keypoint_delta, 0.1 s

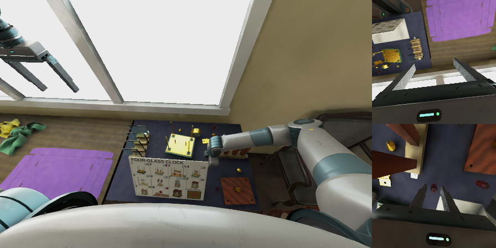R 153 819 275, 0 100 0, 1 0 -100, 45. L -520 329 417, 0 100 0, -100 0 7, 128. Base. Camera 1636, 0 81 58, 100 0 0

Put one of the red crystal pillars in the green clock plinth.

R499500500501499460500500540 L500500500500500500500500500 B500500500
